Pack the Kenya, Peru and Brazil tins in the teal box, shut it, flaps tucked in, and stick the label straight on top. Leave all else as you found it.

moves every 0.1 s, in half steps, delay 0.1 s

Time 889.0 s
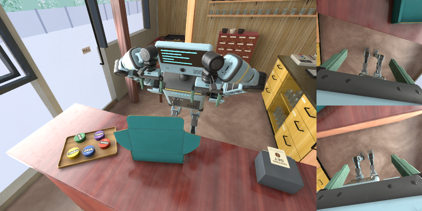C538 R489614435499600500406499534110e437595479 L556611393500600500406500534110e622593411

hold
R500496500 L500496500
R501488502e501490502 L501488502e502488504
R501478502e502478504 L501478502e501478506
R501470502e503470505 L501470502e501468506
R500462500e503462505 L500462500e499462507
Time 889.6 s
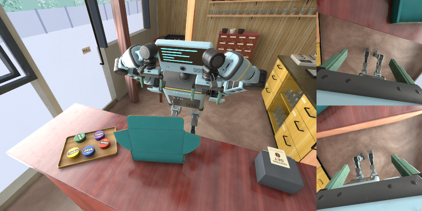C538 R489610436500600500406500534110e437593480 L556608394500600500406500534110e622590412

R500454500498500501500e505454506 L500452500498500501500e497454508
R501446502e508452507 L500446500e494452512
R501448502e509454505 L501448502e494454510
R500456500e507458505 L501456502e497458508
R499460498e504460505 L500460500e497460508
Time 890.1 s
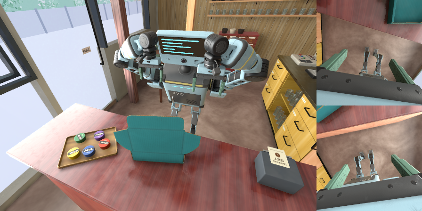C538 R489597436499600499406499534110e439581481 L556594394500600500406500534110e621578414

R500462500e504460505 L499460498e496460506
R501460502e503458505 L500458500e498460505
R501456502e505456506 L501456502e499456507
R500458500e505458506 L501458502e500456509
R500458500e505458506 L500458500e497458508
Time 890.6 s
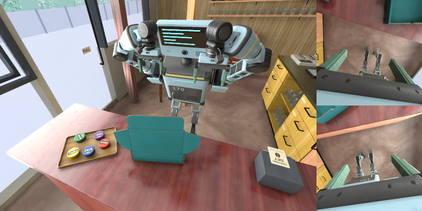C538 R489585436499600499406499534110e440569483 L556582394500600500406500534110e620567416

R500458500e504458505 L498458501e499460507
R500458500498500501500e503458505 L499458503498500501500e499458507
R501456502e503456507 L501456502e500456509
R501454502e506456508 L501454502e498456510
R501460502e505460506 L500460500e497458508
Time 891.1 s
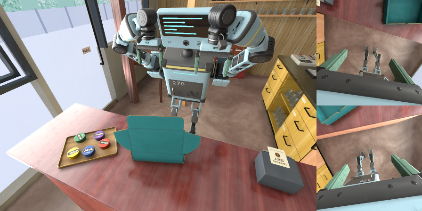C538 R489573436499600499406499534110e442558484 L556570395500600499406500534110e620555418

R500460500e505460506 L500460500e497460508
R500456500e507456510 L500456500e496458511
R501458502e507458510 L501458502e497456512
R501460502e507460510 L501460502e496456515
R500460500e510460511 L500460500e494458516
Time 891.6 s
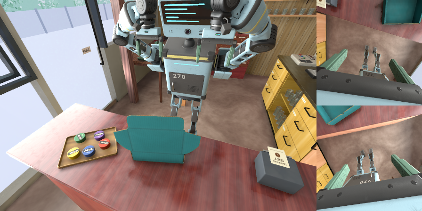C538 R489562437499600499406499534110e444546487 L556559395500600499406500534110e619543421

R498466496e511460514 L500468496e494460519
R497478495e512464516 L499478494e492462520
R497490495502500499500e510478511 L497490493502500499500e490478516
R497498493502500499500e505492502 L497500493502500499500e492494506
R497506493 L499508494
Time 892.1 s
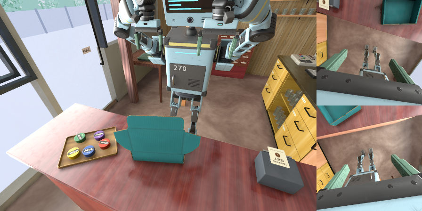C538 R489555436499600499406500533110e447536490 L556552394500600500406500534110e617533426

R498502496502500499500 L501504497502500499500
L502488504
hold
hold
B503498503
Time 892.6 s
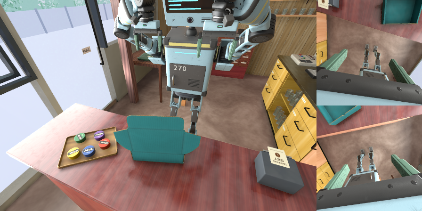C538 R489556435500600500406500533110e447537489 L556553394500600501406500534110e616534426

B510492510
B519485519
B527479528
R491502495 B534474534
B540470539
